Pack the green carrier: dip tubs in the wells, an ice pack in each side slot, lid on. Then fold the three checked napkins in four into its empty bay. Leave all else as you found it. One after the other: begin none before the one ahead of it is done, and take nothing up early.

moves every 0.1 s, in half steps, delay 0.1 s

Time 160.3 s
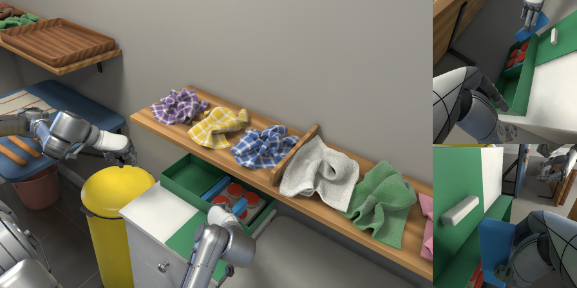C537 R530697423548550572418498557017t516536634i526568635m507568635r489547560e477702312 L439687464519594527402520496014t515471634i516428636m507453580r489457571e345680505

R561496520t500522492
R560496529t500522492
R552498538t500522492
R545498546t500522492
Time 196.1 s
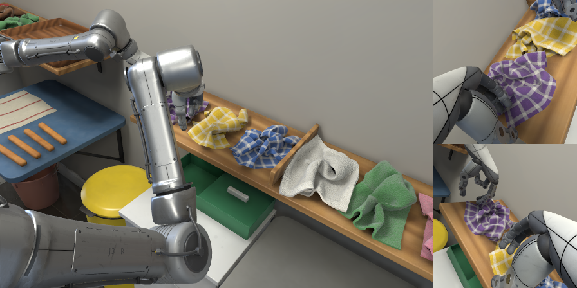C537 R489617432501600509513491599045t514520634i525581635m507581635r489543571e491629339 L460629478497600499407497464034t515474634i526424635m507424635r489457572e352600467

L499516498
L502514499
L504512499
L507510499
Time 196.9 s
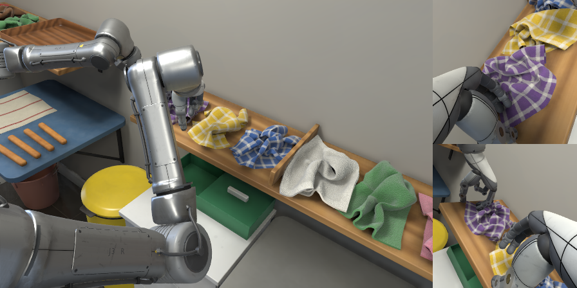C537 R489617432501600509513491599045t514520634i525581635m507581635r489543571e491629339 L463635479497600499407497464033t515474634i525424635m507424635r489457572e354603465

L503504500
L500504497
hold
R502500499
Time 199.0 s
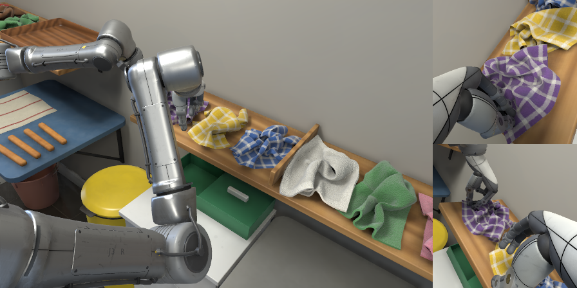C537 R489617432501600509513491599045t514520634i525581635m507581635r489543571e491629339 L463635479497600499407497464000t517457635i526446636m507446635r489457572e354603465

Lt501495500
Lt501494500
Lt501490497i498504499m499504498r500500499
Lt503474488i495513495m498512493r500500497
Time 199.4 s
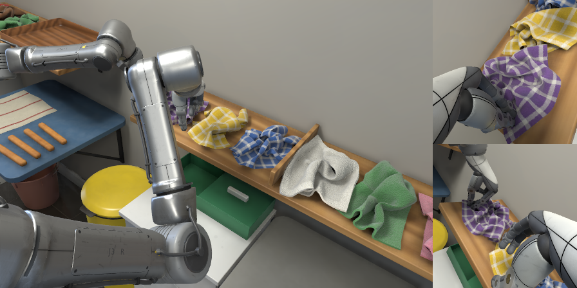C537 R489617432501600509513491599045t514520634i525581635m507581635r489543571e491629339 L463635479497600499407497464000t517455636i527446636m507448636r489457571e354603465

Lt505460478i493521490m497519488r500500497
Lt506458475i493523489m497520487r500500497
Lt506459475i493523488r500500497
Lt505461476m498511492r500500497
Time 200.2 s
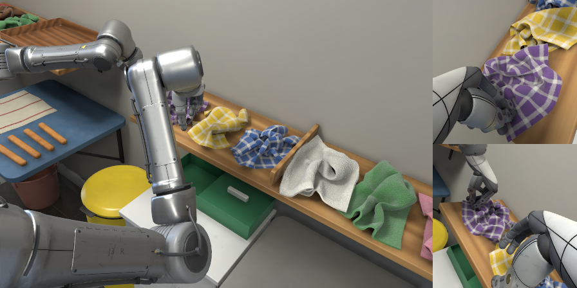C537 R489617432501600509513491599045t514520634i525581635m507581635r489543571e491629339 L463635479497600499407497464000t519448633i528444636m505465626r489456563e354603465

Lt505465478
Lt505465478r500499498
Lt505465478r500499499
Lt505465478r500498499
Lt505465478
Lt505465478
Lt505465478
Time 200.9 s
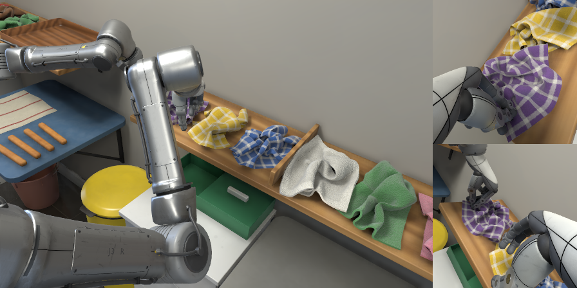C537 R489617432501600509513491599045t514520634i525581635m507581635r489543571e491629339 L463635479497600499407497464000t519447633i528444636m505465626r489453560e354603465

Lt505465478
Lt505465478
Lt505465478
Lt505465478
Lt505465478
Lt505465478
Lt505465478
Lt505465478
Lt505465478
Lt505465478
Lt505465478
Lt505465478
Lt505465478
Lt505465478
Lt505465478
Lt505465478
Lt505465478
Lt505465478
Lt505465478
Lt505465478
Lt505465478
Lt505465478
Lt505465478
Lt505465478
Lt505465478
Lt505465478
Lt505465478
Lt505465478
Lt505465478
Lt505465478
Lt505465478
Lt505465478
Lt505465478
Lt505465478
Lt505465478
Lt505465478
Lt505465478
Lt505465478
Lt505465478
Lt505465478
Lt505465478
Lt505465478
Lt505465478
Lt505465478
Lt505465478
Lt505465478
Lt505465478
Lt505465478
Lt505465478
Lt505465478
Lt505465478
Lt505465478
Lt505465478
Lt505465478
Lt505465478
Lt505465478
Lt505465478
Lt505465478
L499500496t505465478
L499498496t505465478
L499492496t505465478
L499486496t505465478
L499486496t505465478
L499490498t505465478
L499494498t505465478
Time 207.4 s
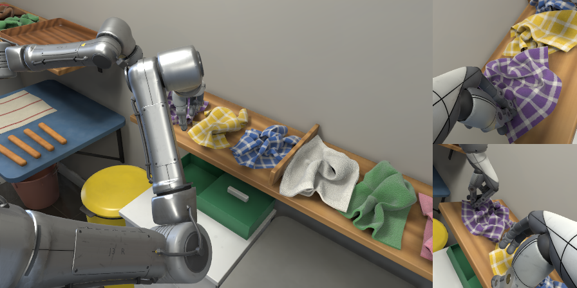C537 R489617432501600509513491599045t514520634i525581635m507581635r489543571e491629339 L463634479497600499407497464000t519447633i528444636m505465626r489453560e354602466

Lt499507502i498501499m502480510r500502504
Lt499508502i498500500r500503507
Lt499507501i499501500r500502507
Lt500502499i499503499m501493503r500501505
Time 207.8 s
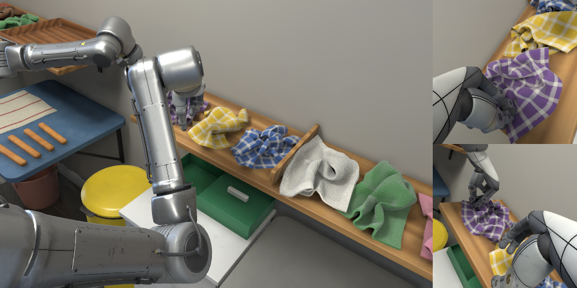C537 R489617432501600509513491599045t514520634i525581635m507581635r489543571e491629339 L463633479497600499407497464000t518451633i527442637m506453632r489456566e354602466

Lt500502500m500494503
Lt500501500i499503499m500494503
Lr500500499
Lt499505500i501497500m500489503
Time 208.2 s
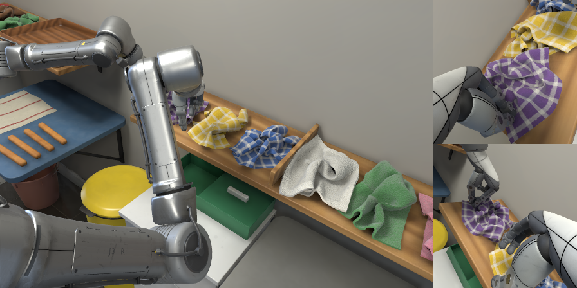C537 R489617432501600509513491599045t514520634i525581635m507581635r489543571e491629339 L463633479497600499407497464000t518452633i527444636m506452632r489456568e354602466

L497498497500498500500t497515500i501487501m500480504r500500501
L496498495500498497500t496522500i502481501m500476503r500500503
L496498495500496497500t497518500i501482499m500482501
L496498495500496497500i499489499
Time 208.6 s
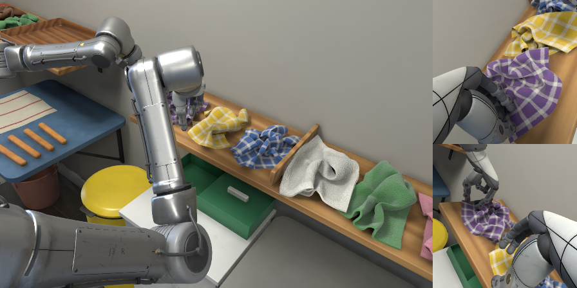C537 R489617432501600509513491599045t514520634i525581635m507581635r489543571e491629339 L463633479498600499407498462028t515472633i528428637m506428635r489456571e354603466

L495498494502496496500i498496499
L495500494t500500501m501499500
L495500494502496499500i499501500
L496500495502496499500
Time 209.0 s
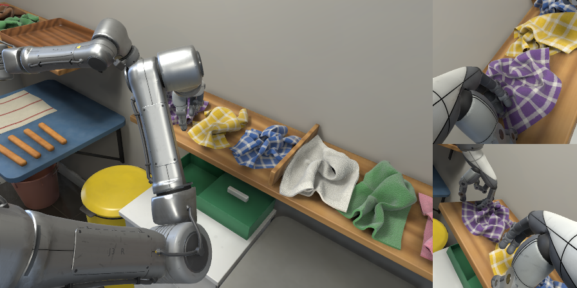C537 R489617432501600509513491599045t514520634i525581635m507581635r489543571e491629339 L462633478500600500408500460035t514475634i526424636m507424635r489456571e352604465

L498500494502498496500
L499500496502498496500t500499500i500501499m500501500
L500500497
L503502497502498499500
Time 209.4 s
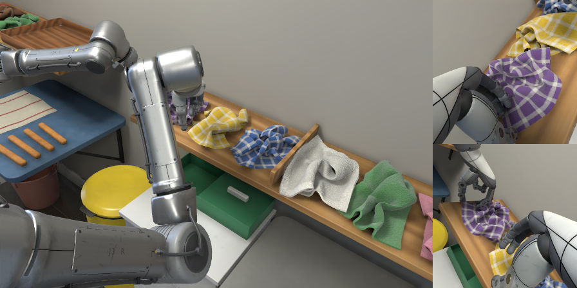C537 R489617432501600509513491599045t514520634i525581635m507581635r489543571e491629339 L462634478502600501409502458033t515474634i526425635m507425635r489456571e351606465

L506502501
L506500501
L504498499
hold
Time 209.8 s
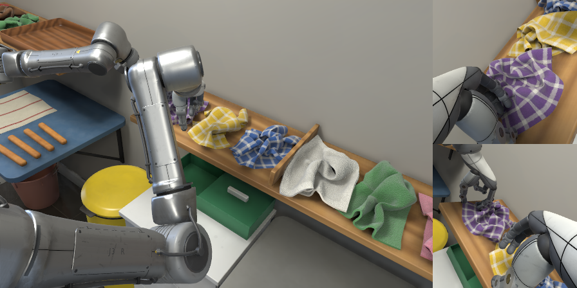C537 R489617432501600509513491599045t514520634i525581635m507581635r489543571e491629339 L463634478503600501409503458033t515474634i526425635m507425635r489456571e352606464

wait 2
L499500498
L499502498
L499504496
L499504496
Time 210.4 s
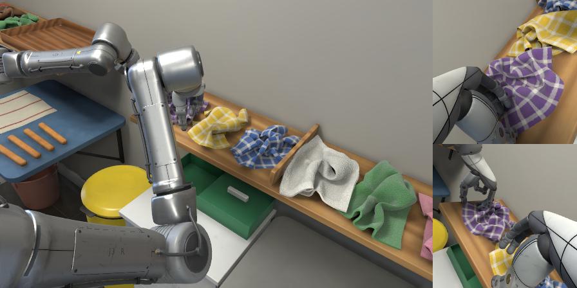C537 R489617432501600509513491599045t514520634i525581635m507581635r489543571e491629339 L463635478503600501409503458033t515474634i526425635m507425635r489456571e352606464

L500504497
hold
Lm500499500
L499504498
hold
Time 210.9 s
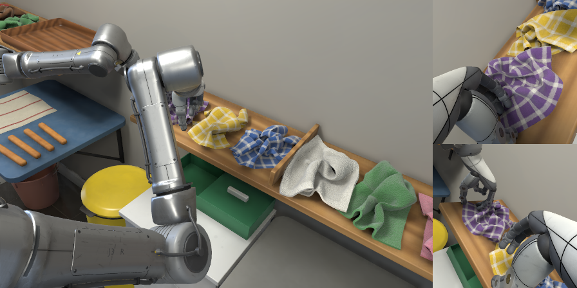C537 R489617432501600509513491599045t514520634i525581635m507581635r489543571e491629339 L463635478503600501409503458033t515474634i526425635m507425635r489456571e352607464

hold
R499498498
Lt500498500i500502500m500503500
Lt501494500i500506500m500506500
Lt501491500i500509500m500509500
Lt502490500i500504500m500504500
L500504497t501495500i500504500m500504500
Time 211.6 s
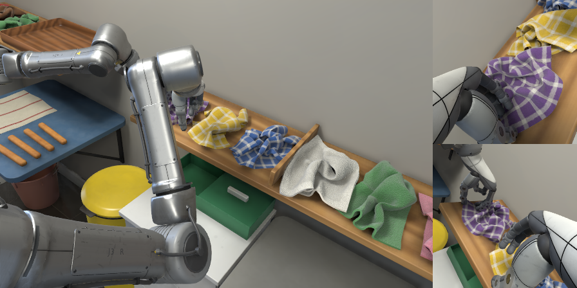C537 R489617432501600509513491599045t514520634i525581635m507581635r489543571e491629339 L463635478502600501409503458021t515470634i526432635m507432635r489456571e352606464

Lt501496500m500503500
Lt501492498i499503499m500503499
Lt503476492i498510497m499510496r500500498
Lt504464485i497516494m499515493r500500497
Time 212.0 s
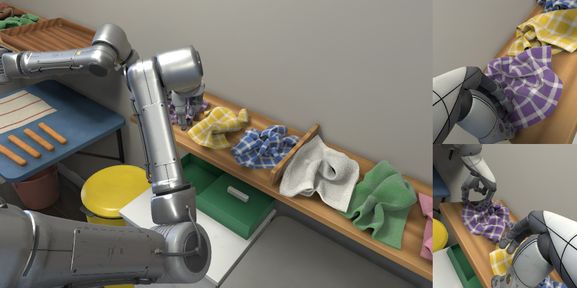C537 R489617432501600509513491599045t514520634i525581635m507581635r489543571e491629339 L463636478502600501409503458012t516464634i525436635m507436634r489456571e352607464

Lt502475489i498512496m499512495r500500497
Lt501485494i499509497m500505498r500500497
Lt500491497i499507498m500502500r500500497
Lt499495499i499506499m501501501r500500497
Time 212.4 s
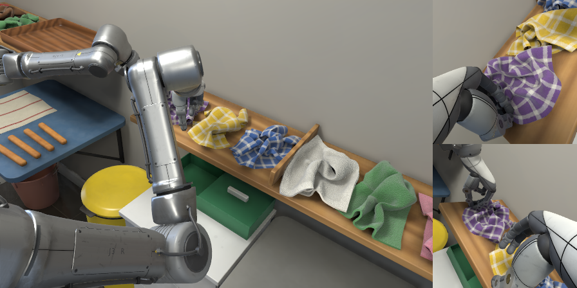C537 R489617432501600509513491599045t514520634i525581635m507581635r489543571e491629339 L463636478503600501409503458000t518452631i525439634m506444632r489456567e352607464

Lt499499500i499504499m501500501r500499497
Lt499501500i500503499m500499501r500499497
Lt499502501i500502500m500498501r500499497
Lt499503501r500499499
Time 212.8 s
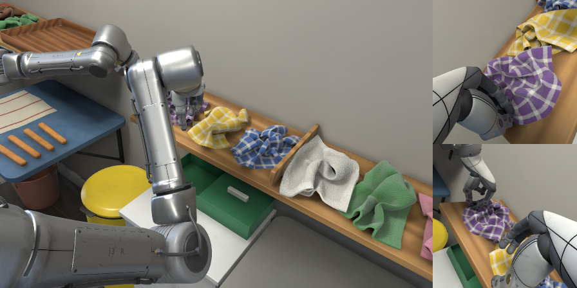C537 R489617432501600509513491599045t514520634i525581635m507581635r489543571e491629339 L463636478503600501409503458000t518454632i525441634m506443633r489455562e352607464

Lt499503501i500500501m500498501r500500501
Lt499503501m500498501r500500503
Lt499503501r500501503
Lr500501503
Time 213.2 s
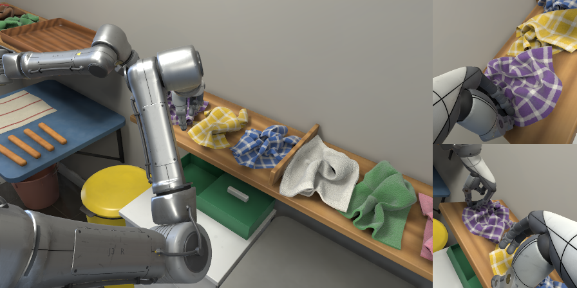C537 R489617432501600509513491599045t514520634i525581635m507581635r489543571e491629339 L463636478503600502409503458000t517457633i525441635m506441634r489455564e352607464

Li500499500r500501503
Lt499503501
Lr500500502
Li500499500r500500502
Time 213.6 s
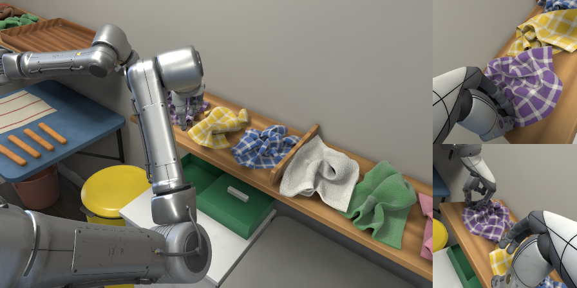C537 R489617432501600509513491599045t514520634i525581635m507581635r489543571e491629339 L463636478503600502409503458001t517457633i525440635m506441634r489456568e352607464

Lt500498500i500501500m500501500
Lt500491497i499505498m500504498r500500499
Lt501484494i498508497m500508497r500500497
Lt501484494i498508497m500507497
Lt501485494r500500497
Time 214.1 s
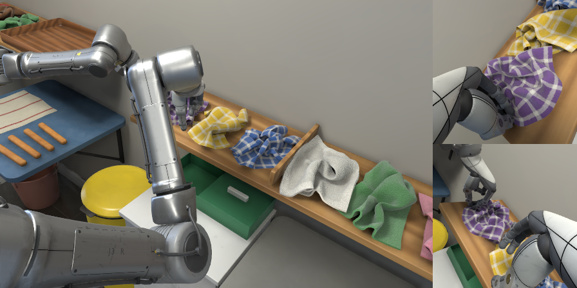C537 R489617432501600509513491599045t514520634i525581635m507581635r489543571e491629339 L463636478503600501409503458000t518454632i525442635m507444633r489456566e352607464

Lt501485494i499509497m499506497r500499497
Lt501485494r500499497
Lt501485494m499507497r500499497
Lt501485493r500499497
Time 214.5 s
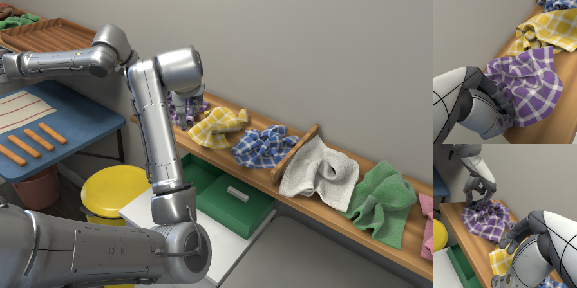C537 R489617432501600509513491599045t514520634i525581635m507581635r489543571e491629339 L463636478503600501409503458000t518454633i526443635m506444633r489455563e352607464

Lt501484493
Lt501484494r500499499
Lt501484494
Lt501484494i498509497
Lt501484493m500507497
Lt501484493
Lt501484493i497509496
L499500498t501483493
L499498498t501483493
L497494497t501483493
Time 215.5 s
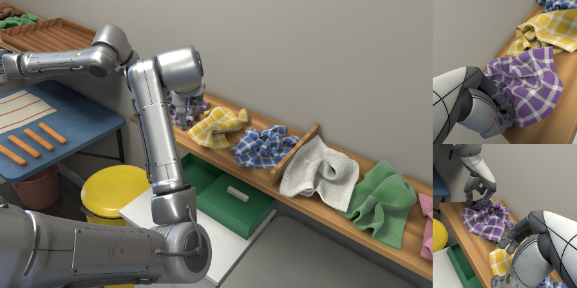C537 R489617432501600509513491599045t514520634i525581635m507581635r489543571e491629339 L463636478503600501409503458000t518453633i525443635m506445634r489454561e352607464

L497488497t501483493i498510496
L497482497t501484493
L497480497t501483493e504484507
L496482498t501483493m500507496
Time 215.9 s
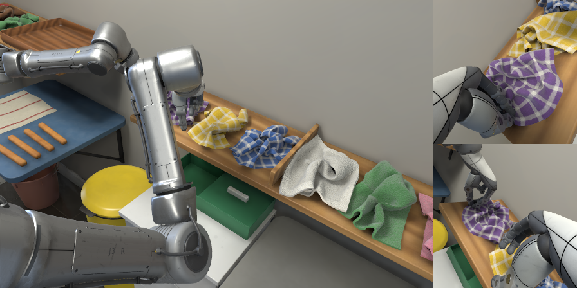C537 R489617432501600509513491599045t514520634i525581635m507581635r489543571e491629339 L463633478503600501409503458000t518453633i526443635m506445634r489454561e352605465

L496482498t501483493
L497482497t501483493
L497484497t501483493
L497488497t501483493
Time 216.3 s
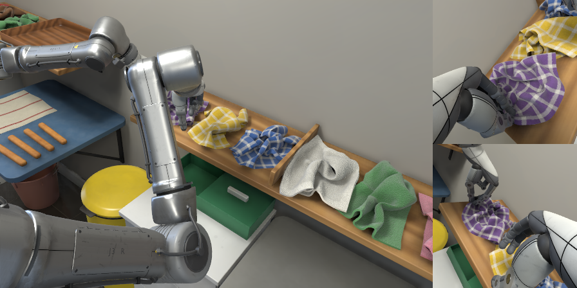C537 R489617432501600509513491599045t514520634i525581635m507581635r489543571e491629339 L462630478503600502409503458000t518453633i526443635m506445634r489454561e352603466

Lt501483493
L500496497t501483493
L500496497t501483493
Lt501483493
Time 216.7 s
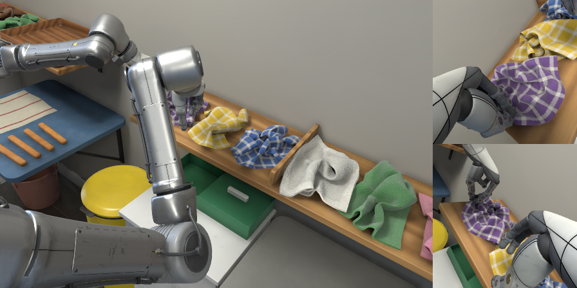C537 R489617432501600509513491599045t514520634i525581635m507581635r489543571e491629339 L462629478503600501409503458000t518453633i526443635m506445634r489454561e352602466

Lt501483493
Lt501483492
L496496498t501483492
L494494499t501483493
L490488503t501483493
L484480505500500497500t501483493
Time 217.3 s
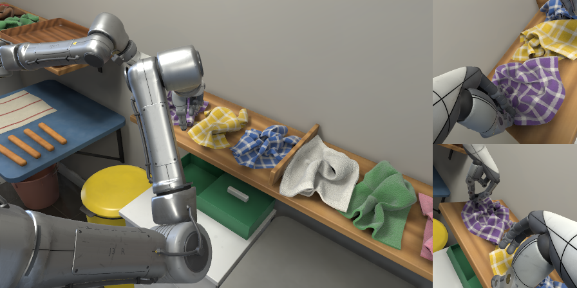C537 R489617432501600509513491599045t514520634i525581635m507581635r489543571e491629339 L461628479503600501409503458000t518453633i526443635m506445634r489454561e351602466

L479476509502500496500t501483493
L478476511502500496500t501483493
L478476511t501483493
L479474509500500497500t501483492
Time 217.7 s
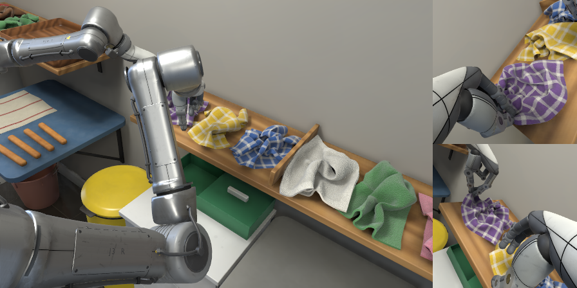C537 R489617432501600509513491599045t514520634i525581635m507581635r489543571e491629339 L457624481505600502410506458000t518453633i526443635m506445634r489454561e346600467

L479474509502500496500t501483492
L478476511t501483493
L476476509503500497500t501483493
L478474511502498496500t501483493
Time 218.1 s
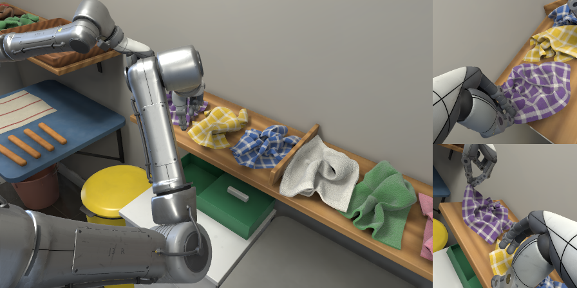C537 R489617432501600509513491599045t514520634i525581635m507581635r489543571e491629339 L453619484507600503410508458000t518453633i526443635m506445634r489454561e341598468

L479474509t501483493
L479476509500500497500t501483492
L479476509503500497500t501483492
L479476509503500497500t501483493
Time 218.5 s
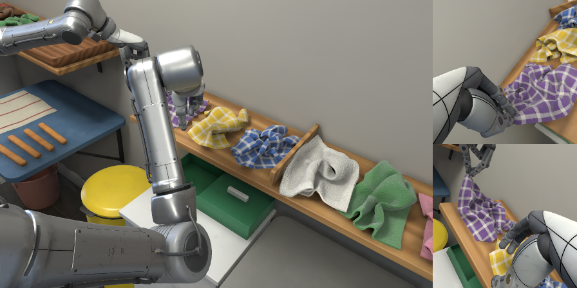C537 R489617432501600509513491599045t514520634i525581635m507581635r489543571e491629339 L448614487510599504410511457000t518453633i526443635m506445634r489454561e336595469

L481476508502500496500t501483493
L482478507t501483493
L485482504502500499500t501483492
L491486502t501483492
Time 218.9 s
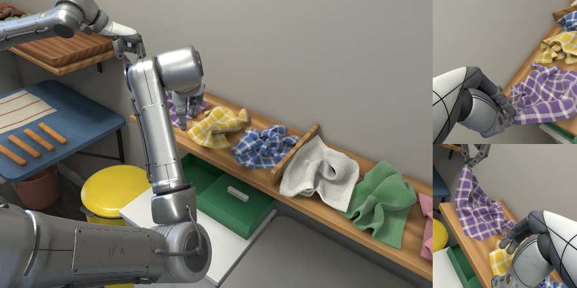C537 R489617432501600509513491599045t514520634i525581635m507581635r489543571e491629339 L444610489512599506410513457000t518453633i526443635m506445634r489454561e332593469

L496492501t501483493
Lt501483493
Lt501483493
L499498496t501483493
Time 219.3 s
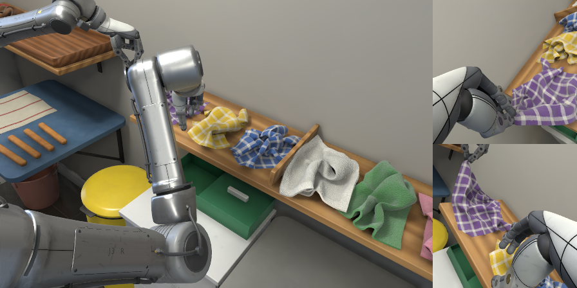C537 R489617432501600509513491599045t514520634i525581635m507581635r489543571e491629339 L444609490512599506410514458000t518453633i526443635m506445634r489454561e331593469

Lt501483492
Lt501483492
Lt501483493
L501498494t501483493
Lt501483493
Lt501483493
Lt501483493
Lt501483493
Lt501483492
L500494497t501483492
L498492501t501483492
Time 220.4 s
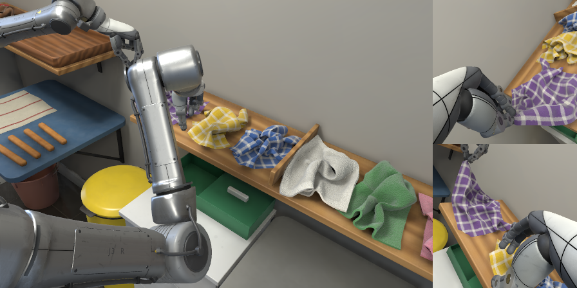C537 R489617432501600509513491599045t514520634i525581635m507581635r489543571e491629339 L444609490512599506410514458000t518453633i526443635m506445634r489454561e331593469

L498490507t501483493
L497488513t501483493
L495486517t501483493
L495486517t501483493
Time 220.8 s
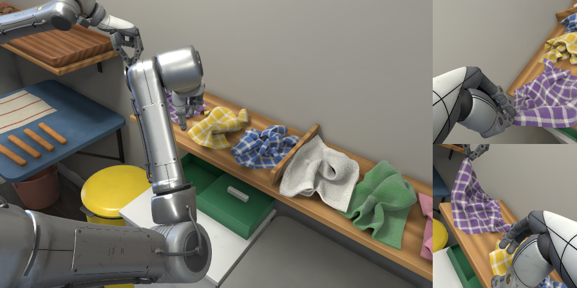C537 R489617432501600509513491599045t514520634i525581635m507581635r489543571e491629339 L443607493512599506410514458000t518453633i526443635m506445634r489454561e331591469

L496486514t501483493
L496486514t501483493
L497486513t501483492
L498488510t501483492
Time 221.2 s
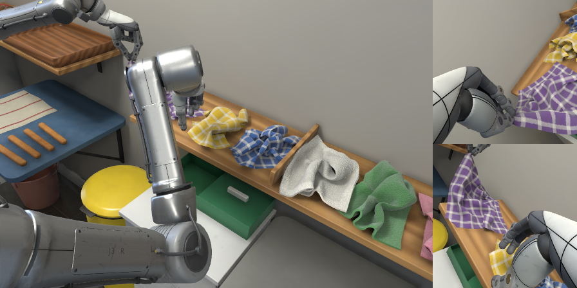C537 R489617432501600509513491599045t514520634i525581635m507581635r489543571e491629339 L442604497512599506410513458000t518453633i526443635m506445634r489454561e331589470

L498490507502500499500t501483492
L500492503t501483493
Lt501483493
Lt501483493
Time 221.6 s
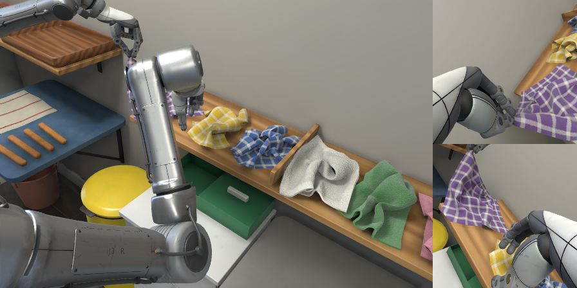C537 R489617432501600509513491599045t514520634i525581635m507581635r489543571e491629339 L442603498513599506410514458000t518453633i526443635m506445634r489454561e331588470

L499498496t501483493
Lt501483493
Lt501483493
L498498494t501483493
L495498491t501483492
L492498484t501483492
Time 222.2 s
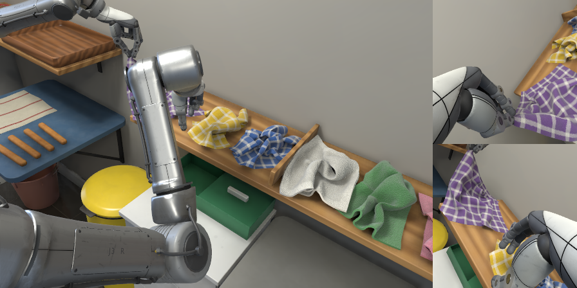C537 R489617432501600509513491599045t514520634i525581635m507581635r489543571e491629339 L442603498513599506411514458000t518453633i526443635m506445634r489454561e330589470

L489498478t501483492
L487500475t501483493
L487500475t501483493
L487500475t501483493
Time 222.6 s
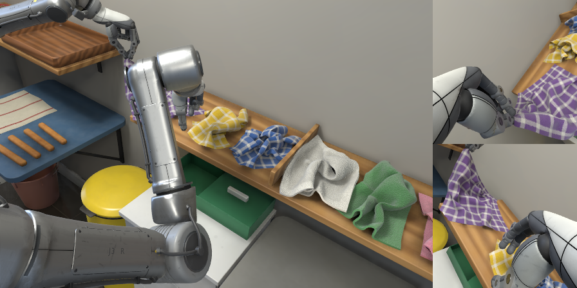C537 R489617432501600509513491599045t514520634i525581635m507581635r489543571e491629339 L439604494513599507411514458000t518453633i526443635m506445634r489454561e327589469

L487500475t501483493
L487500475t501483493
L487500475t501483493
L488498476t501483493
